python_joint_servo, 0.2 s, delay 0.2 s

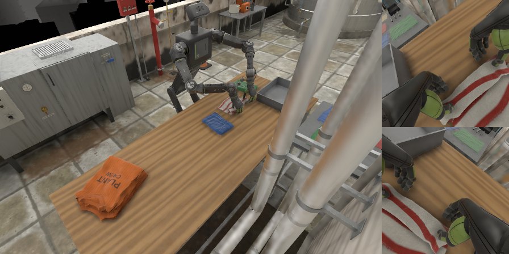R joints 53 19 -55 72 48 -75 34, 560 -84 42, -33 11 -94, 94 16 -31, 31, tips 15 25 124, 21 71 125, 4 72 125, -13 71 122, -28 74 109. L joints 79 25 -103 75 76 -51 53, 549 73 45, -33 -13 -94, -94 15 31, 31, tips 15 -25 124, 21 -70 125, 4 -71 125, -13 -71 121, -28 -73 109. Torso joints 461. Base. Camera 1288 -1254 1113, -54 49 -68, 70 71 -4
right.servo_j([0.919, 0.340, -0.966, 1.249, 0.831, -1.304, 0.602])
right.gripper.move(0.031)
right.move_thumb(0.015, 0.025, 0.124)
right.move_index(0.021, 0.071, 0.125)
right.move_middle(0.004, 0.072, 0.125)
right.move_ring(-0.013, 0.071, 0.122)
right.move_little(-0.028, 0.074, 0.109)
left.servo_j([1.383, 0.432, -1.802, 1.312, 1.318, -0.889, 0.920])
left.gripper.move(0.031)
left.move_thumb(0.015, -0.025, 0.124)
left.move_index(0.021, -0.070, 0.125)
left.move_middle(0.004, -0.071, 0.125)
left.move_ring(-0.013, -0.071, 0.121)
left.move_little(-0.028, -0.073, 0.109)
torso.move(0.461)
base.move(0.000, 0.000, 0.000)

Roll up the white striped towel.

right.servo_j([0.932, 0.298, -0.964, 1.132, 0.871, -1.309, 0.546])
right.gripper.move(0.025)
right.move_thumb(0.015, 0.028, 0.124)
right.move_index(0.021, 0.067, 0.125)
right.move_middle(0.004, 0.069, 0.125)
right.move_ring(-0.013, 0.068, 0.122)
right.move_little(-0.027, 0.070, 0.109)
left.servo_j([1.346, 0.381, -1.782, 1.189, 1.411, -0.924, 0.809])
left.gripper.move(0.024)
left.move_thumb(0.015, -0.029, 0.124)
left.move_index(0.021, -0.067, 0.125)
left.move_middle(0.004, -0.069, 0.125)
left.move_ring(-0.013, -0.068, 0.121)
left.move_little(-0.028, -0.070, 0.109)
